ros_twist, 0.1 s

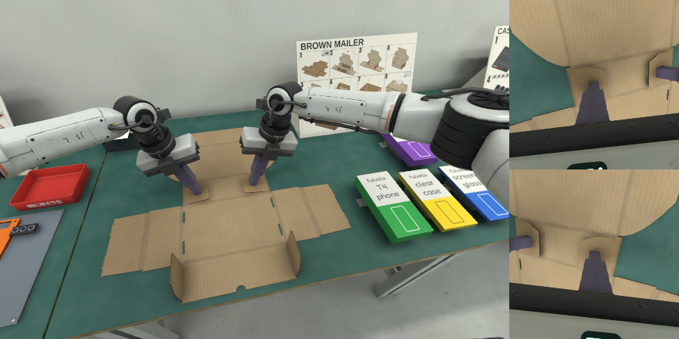R 556 -62 21, -1 26 -97, 6 -96 -26, 0. L 545 96 21, 2 -26 -97, 6 -96 26, 0. Base. Camera 147 -10 520, 67 -9 -74, -13 -99 0

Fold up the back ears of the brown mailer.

right_twist: {linear: {x: 0.003, y: -0.047, z: 0.111}, angular: {x: -0.36, y: -0.04, z: 0.00}}
right_gripper: {position: 0.000}
left_twist: {linear: {x: -0.003, y: 0.047, z: 0.111}, angular: {x: 0.36, y: 0.04, z: 0.00}}
left_gripper: {position: 0.000}
cmd_vel: {linear: {x: 0.000, y: 0.000}, angular: {z: 0.00}}
